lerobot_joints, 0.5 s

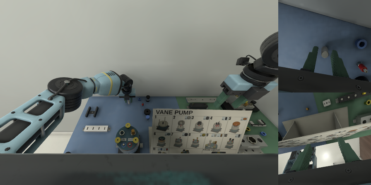R joints 136 71 -116 127 106 -92 54, 324 -330 321, 0 0 -100, -1 -100 0, 60. L joints 88 5 -113 49 -85 61 -133, 576 80 33, 10 -1 -100, 2 -100 2, 31. Torso joints 516. Base. Head 0 46. Camera 95 0 622, 70 0 -72, 0 -100 0
{"right_j1.pos": 136.5, "right_j2.pos": 71.3, "right_j3.pos": -115.5, "right_j4.pos": 126.8, "right_j5.pos": 106.3, "right_j6.pos": -92.1, "right_j7.pos": 53.8, "right_grip.pos": 55, "left_j1.pos": 87.6, "left_j2.pos": 5.2, "left_j3.pos": -113.4, "left_j4.pos": 48.5, "left_j5.pos": -85.2, "left_j6.pos": 60.6, "left_j7.pos": -133.3, "left_grip.pos": 28, "t1.pos": 515.6, "forward.pos": 0.0, "left.pos": 0.0, "turn_left.pos": 0.0, "pan.pos": 0.0, "tilt.pos": 45.9}

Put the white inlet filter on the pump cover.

{"right_j1.pos": 136.5, "right_j2.pos": 71.3, "right_j3.pos": -115.5, "right_j4.pos": 126.8, "right_j5.pos": 106.3, "right_j6.pos": -92.1, "right_j7.pos": 53.8, "right_grip.pos": 55, "left_j1.pos": 87.7, "left_j2.pos": 4.9, "left_j3.pos": -113.6, "left_j4.pos": 48.3, "left_j5.pos": -85.3, "left_j6.pos": 60.9, "left_j7.pos": -133.2, "left_grip.pos": 10, "t1.pos": 515.6, "forward.pos": 0.1, "left.pos": -0.1, "turn_left.pos": 0.0, "pan.pos": 0.0, "tilt.pos": 45.8}
